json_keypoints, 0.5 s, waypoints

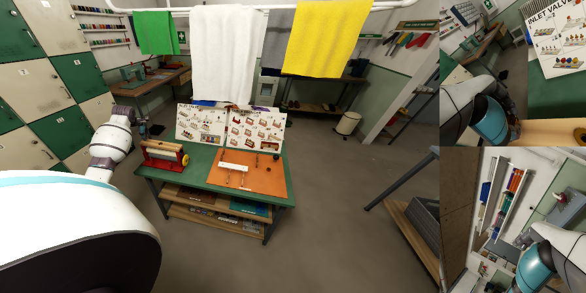R 396 -561 411, 91 39 15, 39 -92 3, 119, tips 21 -14 152, 30 130 154, 6 130 155. L 464 929 190, -3 1 -100, -63 -77 1, 18, tips 22 -40 152, 30 -78 155, 6 -78 154. Base. Head 37 39. Camera 133 53 749, 62 47 -63, 61 -79 0
{"right": {"points": [287.0, -608.2, 393.4, 369.1, -497.5, 408.7, 423.1, -625.5, 413.5], "thumb": [21.3, -13.6, 151.9], "index": [29.9, 129.6, 153.6], "middle": [5.8, 130.2, 154.5]}, "left": {"points": [467.5, 927.2, 309.5, 452.5, 914.0, 189.7, 476.3, 943.1, 189.4], "thumb": [21.9, -39.9, 152.2], "index": [29.9, -78.2, 154.6], "middle": [6.0, -77.6, 153.5]}, "base": [0.0, 0.0, 0.000], "head": [0.653, 0.679]}

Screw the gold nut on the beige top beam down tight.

{"right": {"points": [287.8, -608.5, 392.0, 369.8, -497.9, 408.6, 423.6, -625.9, 414.4], "thumb": [21.2, -13.5, 151.9]}, "left": {"points": [461.9, 927.3, 311.9, 450.1, 929.0, 191.9, 472.4, 927.3, 191.8], "thumb": [22.3, -51.3, 149.5], "index": [29.7, -67.4, 151.8], "middle": [6.1, -73.6, 152.5]}, "base": [-0.2, -0.2, 0.000], "head": [0.651, 0.679]}
